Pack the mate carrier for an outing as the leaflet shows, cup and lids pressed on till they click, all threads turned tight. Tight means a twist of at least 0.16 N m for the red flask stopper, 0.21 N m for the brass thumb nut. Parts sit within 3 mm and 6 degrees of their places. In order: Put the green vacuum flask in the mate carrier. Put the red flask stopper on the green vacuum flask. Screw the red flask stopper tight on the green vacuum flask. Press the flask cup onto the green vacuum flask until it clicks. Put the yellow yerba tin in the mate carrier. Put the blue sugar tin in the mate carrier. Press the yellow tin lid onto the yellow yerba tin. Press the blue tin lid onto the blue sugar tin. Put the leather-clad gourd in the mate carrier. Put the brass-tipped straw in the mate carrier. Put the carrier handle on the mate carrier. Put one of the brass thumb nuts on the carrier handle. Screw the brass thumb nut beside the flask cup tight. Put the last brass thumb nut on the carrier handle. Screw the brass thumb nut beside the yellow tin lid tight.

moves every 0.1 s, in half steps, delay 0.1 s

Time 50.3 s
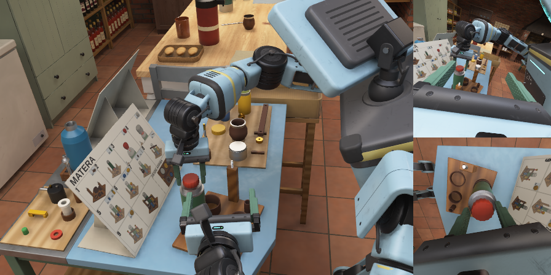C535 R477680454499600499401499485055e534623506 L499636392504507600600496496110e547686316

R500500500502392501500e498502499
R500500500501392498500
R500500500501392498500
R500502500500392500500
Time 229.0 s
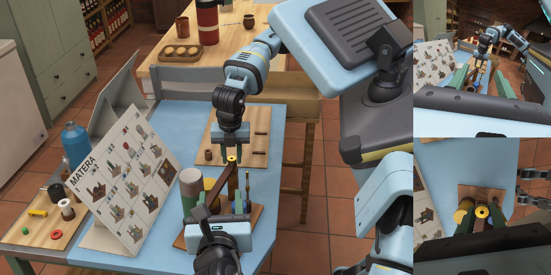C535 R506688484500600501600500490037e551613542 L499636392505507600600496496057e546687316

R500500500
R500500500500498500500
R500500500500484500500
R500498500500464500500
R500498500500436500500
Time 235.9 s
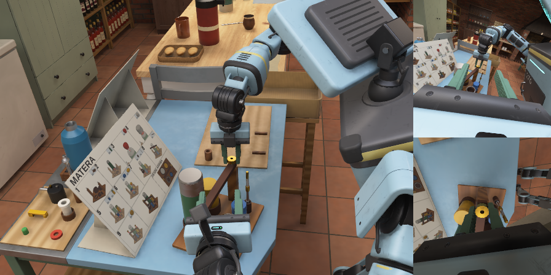C535 R506688484500600500599500489026e551613543 L499636392505507600600496496057e546686316

hold
hold
hold
R497502500500490500500
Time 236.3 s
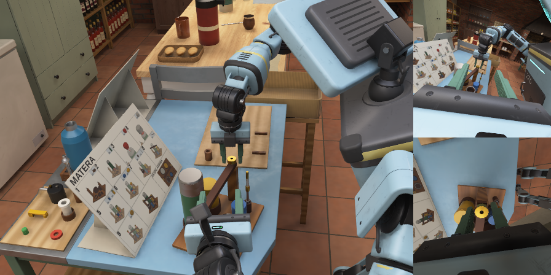C535 R506688485500600500599500488037e551613543 L499636392505507600600496496057e546686316

R497502500500474500500
R500502500500450500500
R500500500500422500500e499506502
R501500498501404498500
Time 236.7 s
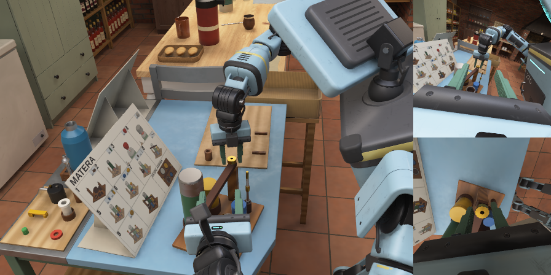C535 R506689485499600500598500517037e551615543 L499636392505507600600496496057e546686316

R501500498501400498500
R500502500498398499500
R500500500498398499500
R500500500500398497500e498510503
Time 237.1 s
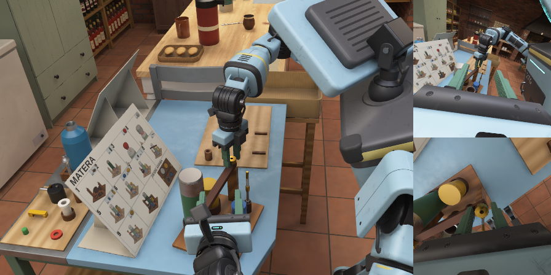C535 R506689484500600500550500586037e551619545 L499636392505507600600496496057e546686316

R500500500501398498500
R500500500500400500500
R500500500498400499500
R500500500498398499500
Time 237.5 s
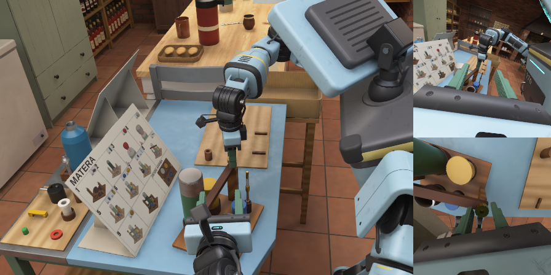C535 R506689485500600501485499599037e550621545 L499636392505507600600496496057e546686316

R500500500498398499500e500506503
R500500500501398498500
R498500499500398500500
R500502500498398499500
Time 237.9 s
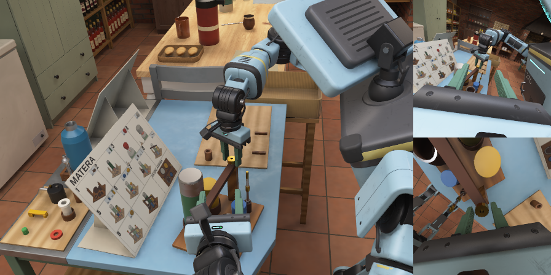C535 R506688484499600501420499559037e550623546 L499636392505507600600496496057e546686316

R500500500500398497500
R500498500501400498500e498502499
R500500500500400500500
R500500500498398499500
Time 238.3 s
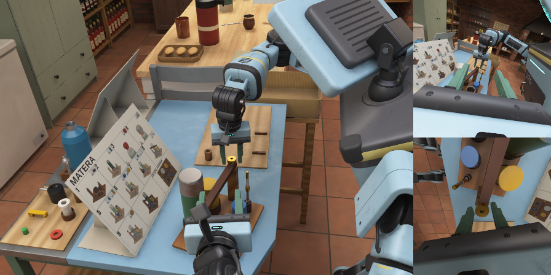C535 R506688485499600501403499477037e550626546 L499636392505507600600496496057e546686316

R500502500500398497500
R500500500501398498500
R500500500500398500500e498504499
R500500500498398499500
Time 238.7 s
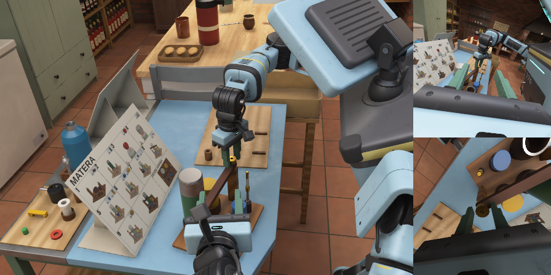C535 R506689485499600501448500415037e550628547 L499636392505507600600496496057e546686316

R500500500500398497500
R500500500500400497500
R500500500500400500500e500502500
R500500500500422500500
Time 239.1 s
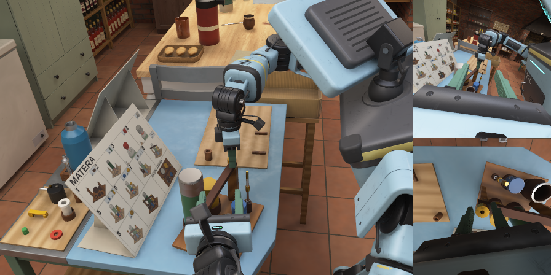C535 R506689485499600501522501402037e550630547 L499636392505507600600496496057e546686316

R500500500500462500500
hold
hold
R500500500500500500479
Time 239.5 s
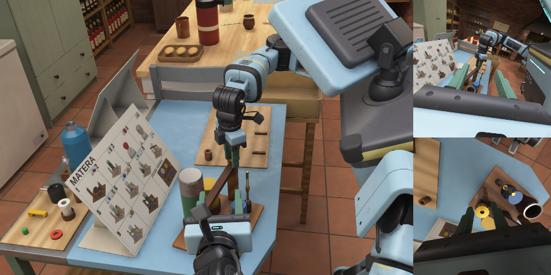C535 R506689485499600501538501408037e550630547 L499636392505507600600496496057e546686316

hold
hold
hold
R500500500500524500500
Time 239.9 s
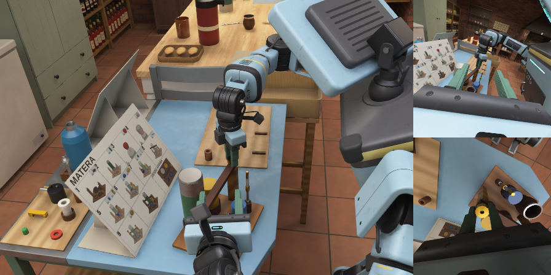C535 R506689484499600501538501408027e550630547 L499636392505507600600496496057e546686316

R500500500500568500500
R500500500500596500500
R500500500502602501500e500488497
R500500500502604501500
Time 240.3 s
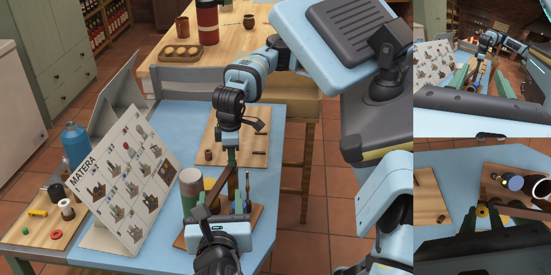C535 R506689484500600501476500403027e550629547 L499636392505507600600496496057e546686316

R500500500502606501500
R500500503502604501500e501488498
R500500503502604501500
R500500503502606501500
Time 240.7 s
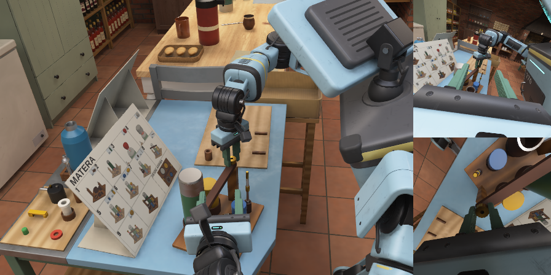C535 R506689484500600500419500441027e550627547 L499636392505507600600496496057e546686316

R500500503502604501500
R500500503502604501500e503486500
R500500503503604502500
R500500503503604502500
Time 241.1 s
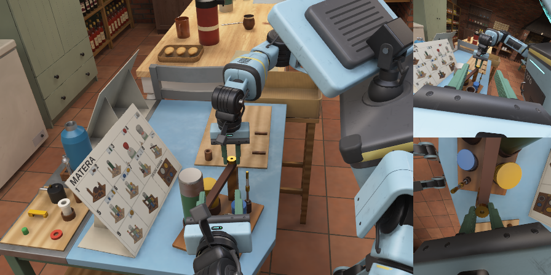C535 R506689484500600500401500517027e550626546 L499636392505507600600496496057e546686316

R500498503502606501500e501484496
R502498501502606501500
R502498501503604502500
R502498501503604502500
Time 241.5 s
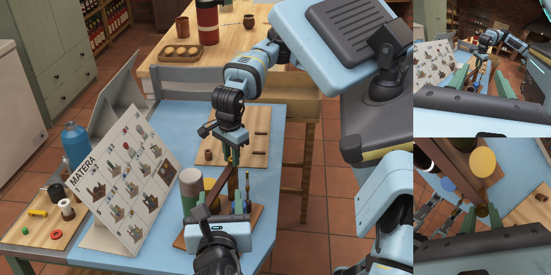C535 R505689484500600500444500583026e550623546 L499636392505507600600496496057e546686316

R502498501503604502500e502482497
R502498501502604501500
R502498501502604501500
R502498501502604501500e499482494
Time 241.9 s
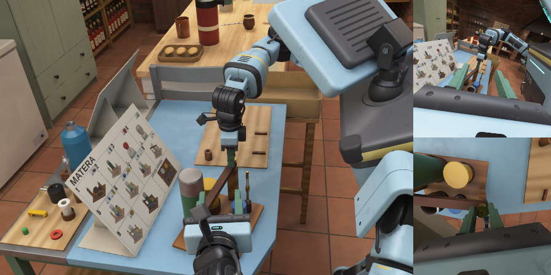C535 R505689484499600500530500596026e551620545 L499636392505507600600496496057e546686316

R502498501503606500500
R502498501503606500500
R502498501502604501500e500480490
R502498501502604501500
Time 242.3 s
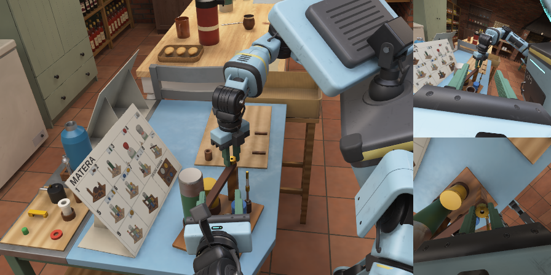C535 R505689484499600500589500545026e551616544 L499636392505507600600496496057e547686317

R502498501502604501500
R502498501502580501500
R502498501502538501500
R502498501500510500500
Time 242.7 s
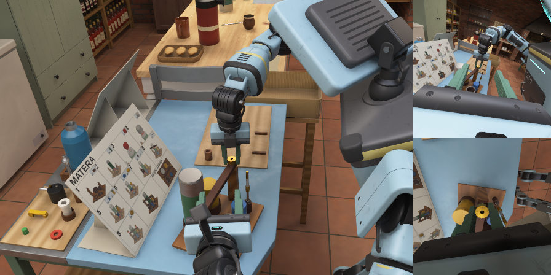C535 R506689484500600500600500491026e551614543 L499636392505507600600496496057e547686317

hold
hold
R502498501502500501511
hold
R502498501500498500500
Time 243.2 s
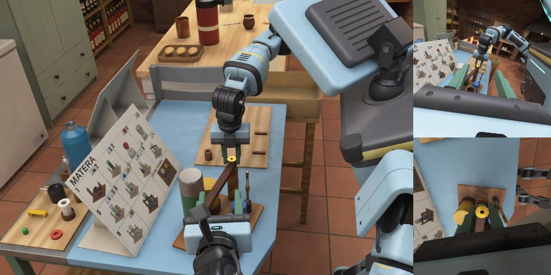C535 R506689484499600501599501489036e551614543 L499636392505507600600496496057e547686317

hold
R497500500500490500500
R498502499500476500500
R500502500500450500500
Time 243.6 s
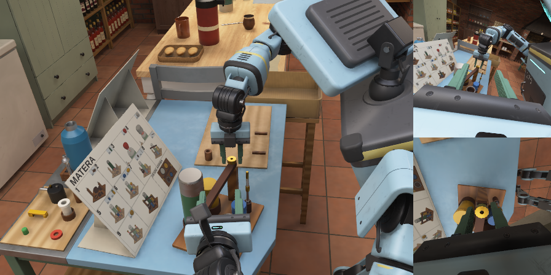C535 R506689485500600501600501493037e551614543 L499636392505507600600496496057e547686317

R502500501500420500500e500506503
R500500500500404497500
R501500498500400497500
R498498499500400500500
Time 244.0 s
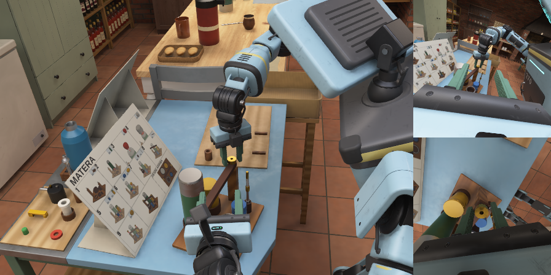C535 R506689485500600501584500554037e551617544 L499636392505507600600496496057e546686316

R500502500500398500500
R500502500498398499500e499510504
R500500500500398497500
R500498500500400500500
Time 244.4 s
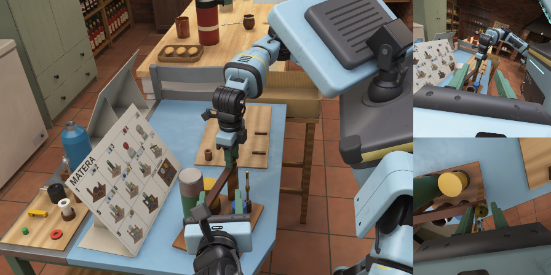C535 R506689484500600500532500595037e551619545 L499636392505507600600496496057e546686316

R500502500500400500500
R500500500500398497500
R500500500500398497500e500506503
R500500500500400500500
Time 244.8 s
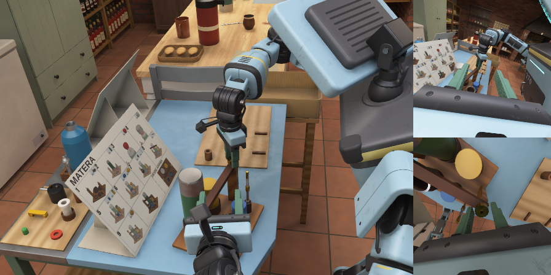C535 R506689484500600501456499590037e550623546 L499636392505507600600496496057e546686316

R500500500500398500500
R500502500500398497500
R500500500500398497500
R500498500498398499500e500508503
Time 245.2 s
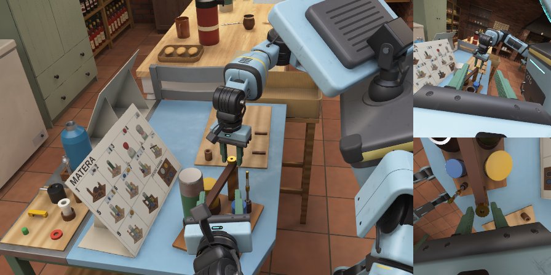C535 R506689485500600501406499533037e550625546 L499636392505507600600496496057e546686316

R500500500498398499500
R500500500498400499500
R500500500500400500500e498504499
R500500500500398500500
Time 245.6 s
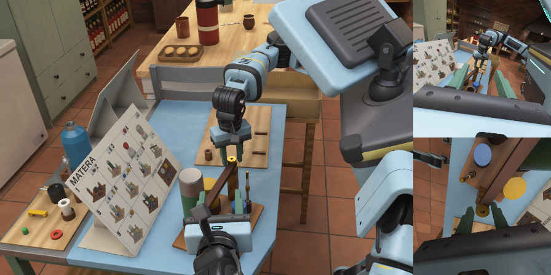C535 R506689485500600500414500449037e550627547 L499636392505507600600496496057e546686316

R500500500501398498500
R500502500501398498500
R498500499498398499500
R500500500500398497500e500500500
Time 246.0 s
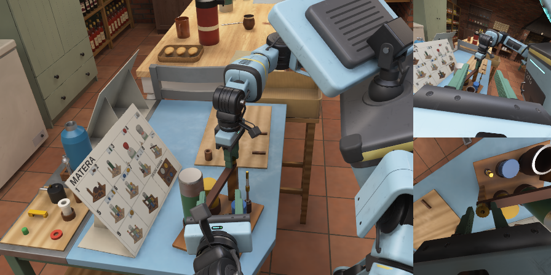C535 R506689484499600501475500403037e550630547 L499636392505507600600496496057e546686316

R500500500501400498500
R500500500500422500500
R500500500500462500500
R500500500
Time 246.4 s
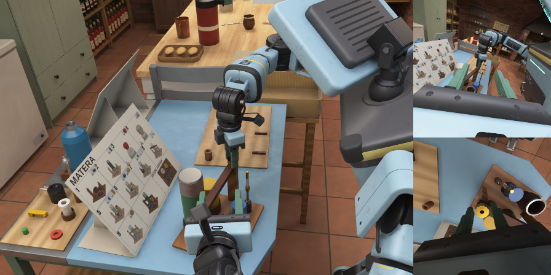C535 R506689485499600501537501407037e550630547 L499636392505507600600496496057e546686316

hold
R500500500500502500479
hold
hold
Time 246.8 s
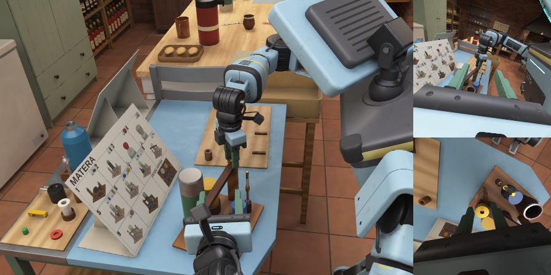C535 R506689484499600501538501408030e550630547 L499636392505507600600496496057e546686316

hold
R500500500500524500500
R500500500500566500500
R500500500500594500500
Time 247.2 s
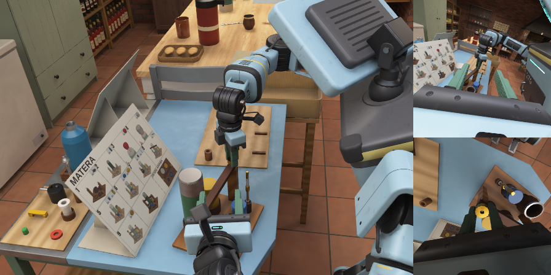C535 R506689484499600501531501405027e550630547 L499636392505507600600496496057e546686316

R500500500499602502500e501486498
R500500500500604503500
R500500500502606501500
R499500502502604501500
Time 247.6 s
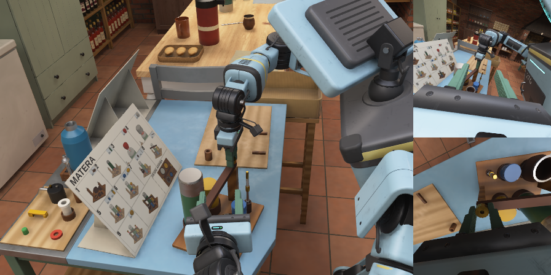C535 R506689484500600501449500414027e550628547 L499636392505507600600496496057e546686316

R500500503502604501500
R500500503500606503500e503486500
R500500503500606503500
R500500503502604501500
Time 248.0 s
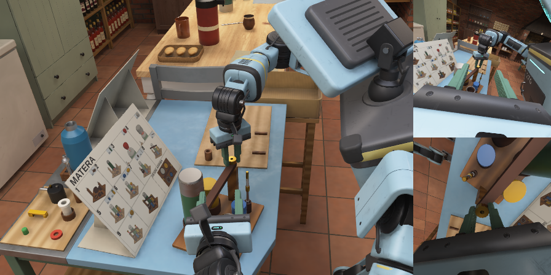C535 R506689484500600500405500468027e550627546 L499636392505507600600496496057e546686316

R500498503502604501500
R500498503502604501500e501482496
R500498503502604501500
R500498503503606502500
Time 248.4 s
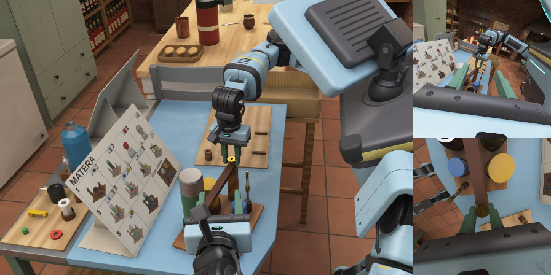C535 R505689484500600500411500545026e550624546 L499636392505507600600496496057e546686316

R502498501503606502500
R502498501503604502500
R502498501503604502500e502482497
R502498501502604501500
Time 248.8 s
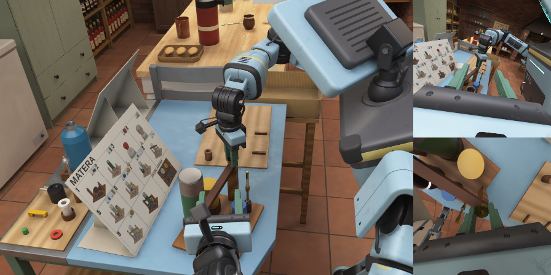C535 R505689484500600500471500596026e550623546 L499636392505507600600496496057e546686316

R502498501503604500500
R502498501503604500500e499482494
R502498501502604501500
R502498501502604501500
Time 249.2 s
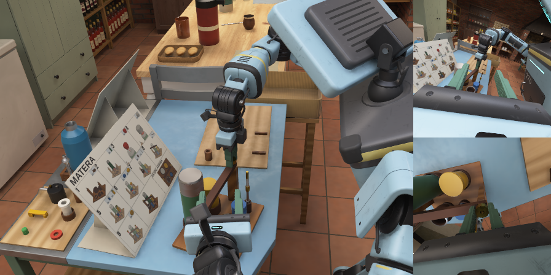C535 R505689484499600500548500588026e551619545 L499636392505507600600496496057e546686316

R502498501502604501500e502478491
R502498501502606501500
R502498501502606501500
R502498501502580501500
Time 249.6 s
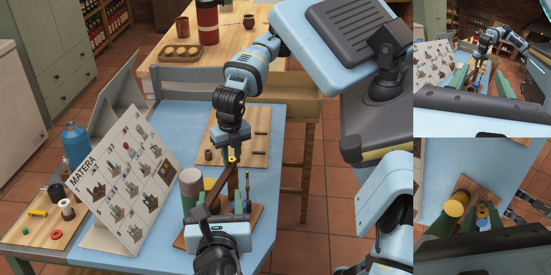C535 R506689484500600500599500517026e551615543 L499636392505507600600496496057e546686316

R502498501502538501500
hold
hold
R502498501500498500511
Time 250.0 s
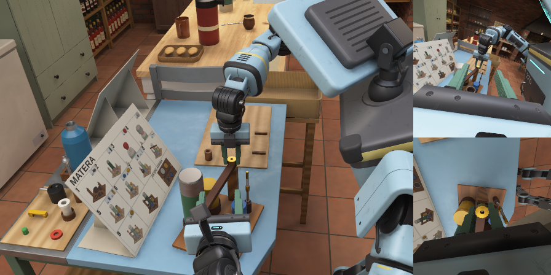C535 R506689484500600500599500490026e551614543 L499636392505507600600496496057e546686316

hold
hold
hold
hold
hold
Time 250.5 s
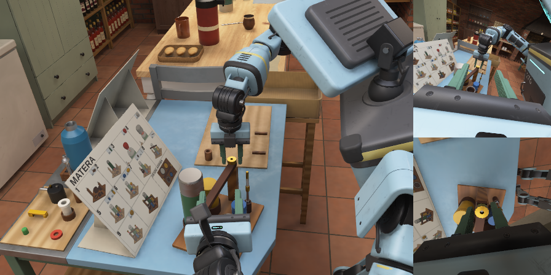C535 R506689485500600500599500490037e551614543 L499636392505507600600496496057e546686316

R498500499500498500500
R500500500500484500500
R500502500500464500500
R500502500500434500500
R500502500501408498500e498512503
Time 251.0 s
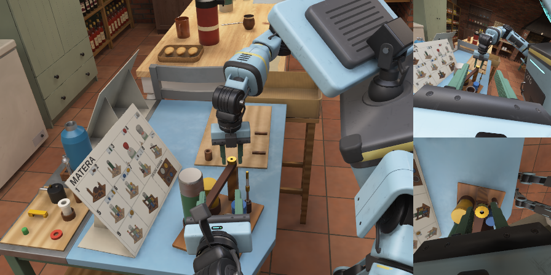C535 R506689485500600500600500504037e551615543 L499636392505507600600496496057e546686316

R500500500501396498500
R498498499498394499500
R500502500498394499500e499512504
R500500500500396500500
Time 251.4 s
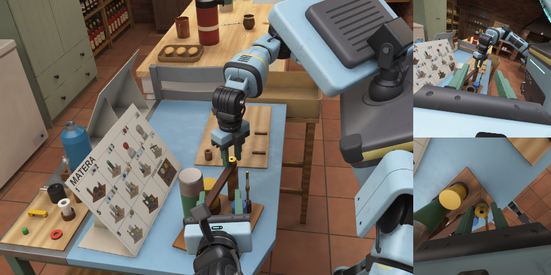C535 R506689484500600501570500571037e551618544 L499636392505507600600496496057e546686316

R500500500501394498500
R500500500500394497500
R500500500498394499500
R500500500498394499500e499508502
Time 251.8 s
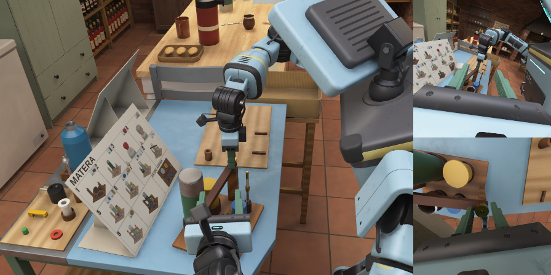C535 R506689484500600501487499599037e550622546 L499636392505507600600496496057e546686317

R500500500500396500500
R500500500500396500500
R500500500500394497500
R500500500500394497500e499510502
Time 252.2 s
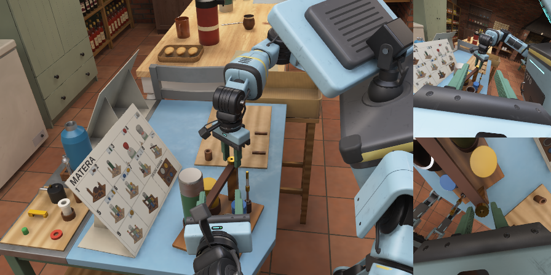C535 R506689485499600501419499559037e550625546 L499636392505507600600496496057e546686316

R500500500500394500500
R500500500500394500500
R500502500500396497500e500508503
R500500500500396497500
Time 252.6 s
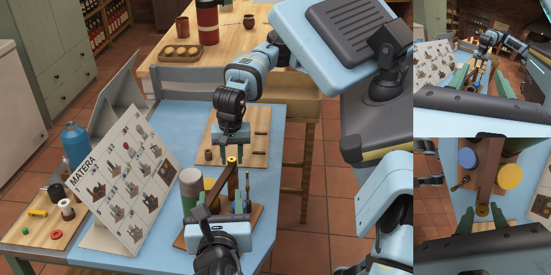C535 R506689485499600501402500482037e550627547 L499636392505507600600496496057e546686316

R500500500498394499500
R500500500498394499500
R500500500501396498500e498504499
R500500500500394500500
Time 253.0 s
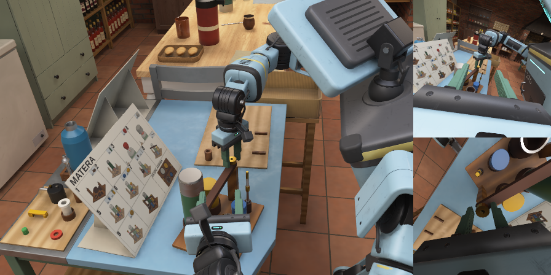C535 R506689485500600500436500423037e550629547 L499636392505507600600496496057e546686316

R500500500498394499500
R500500500500394497500
R500500500501394498500e498502499
R500500500500402500500
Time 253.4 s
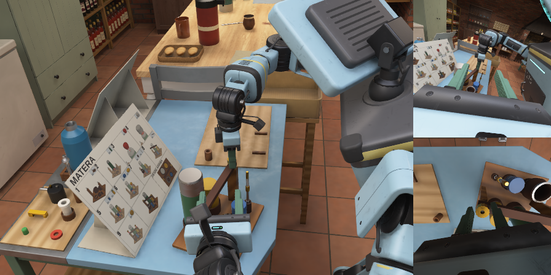C535 R506689485500600500522500402037e550630547 L499636392505507600600496496057e546686317

R500500500500440500500
R500500500500480500500
hold
R500500500500500500463
